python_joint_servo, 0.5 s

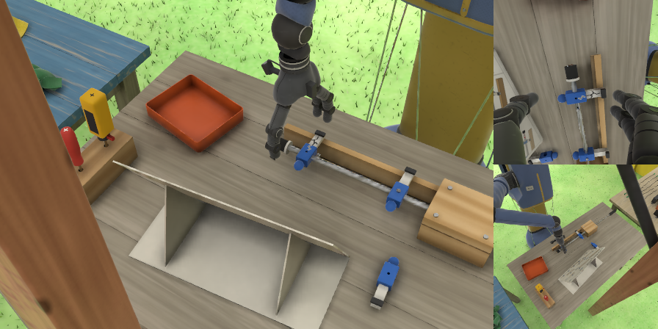R joints 115 25 -120 110 -59 16 -2, 715 -48 123, -2 9 -100, -100 8 2, 132, tips 0 -78 177, 15 76 178, -15 76 178. Torso joints 680. Camera 1431 461 1043, -47 -44 -76, -65 76 -4
arm.servo_j([2.003, 0.438, -2.102, 1.914, -1.035, 0.278, -0.034])
arm.gripper.move(0.132)
arm.move_thumb(0.000, -0.078, 0.177)
arm.move_index(0.015, 0.076, 0.178)
arm.move_middle(-0.015, 0.076, 0.178)
torso.move(0.680)

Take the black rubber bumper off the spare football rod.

arm.servo_j([1.921, 0.612, -2.025, 1.917, -0.957, 0.318, 0.402])
arm.gripper.move(0.098)
arm.move_thumb(0.000, -0.064, 0.176)
arm.move_index(0.015, 0.053, 0.178)
arm.move_middle(-0.015, 0.054, 0.178)
